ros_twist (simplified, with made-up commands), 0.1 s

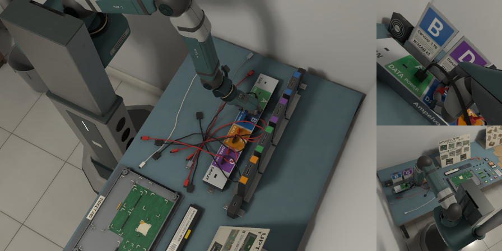R 143 -552 33, 5 -12 -99, 7 -99 12, 0, tips 18 36 107, 19 54 110, 6 45 62. Base. Camera -565 -799 1431, 36 27 -89, 48 -87 -7

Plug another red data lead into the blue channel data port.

twist: {linear: {x: 0.000, y: -0.001, z: 0.017}, angular: {x: 0.00, y: 0.00, z: 0.00}}
gripper: {position: 0.000}
thumb: {thumb_x: 0.000, thumb_y: 0.000, thumb_z: 0.000}
index: {index_x: 0.000, index_y: 0.000, index_z: 0.000}
middle: {middle_x: 0.000, middle_y: 0.000, middle_z: 0.000}
cmd_vel: {linear: {x: 0.000, y: 0.000}, angular: {z: 0.00}}
